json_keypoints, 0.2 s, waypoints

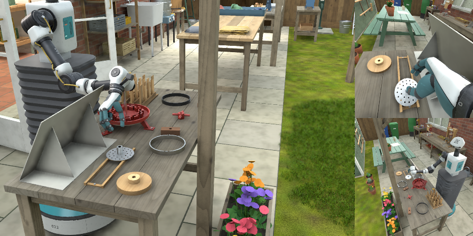R 546 -460 901, 41 -23 -88, -50 -87 0, 40, tips 15 20 124, 23 75 125, 6 74 126, -10 40 66, -21 39 60. Base. Camera 1176 -1651 1509, -27 88 -40, 96 29 -1
{"arm": {"points": [497.2, -432.1, 1006.7, 560.7, -434.2, 900.6, 531.0, -486.1, 900.8], "thumb": [14.8, 19.6, 124.0], "index": [23.3, 74.5, 125.4], "middle": [6.1, 74.3, 125.5], "ring": [-9.8, 40.3, 66.2], "little": [-21.4, 39.3, 60.0]}, "base": [0.0, 0.0, 0.000]}

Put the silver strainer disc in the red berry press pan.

{"arm": {"points": [503.0, -433.3, 960.7, 566.6, -435.7, 854.7, 536.7, -487.4, 854.7], "thumb": [14.7, 19.3, 124.1], "index": [23.2, 74.7, 125.4], "middle": [6.1, 73.9, 125.6], "ring": [-9.8, 40.3, 66.3], "little": [-21.2, 39.1, 59.3]}, "base": [0.1, 0.1, 0.000]}
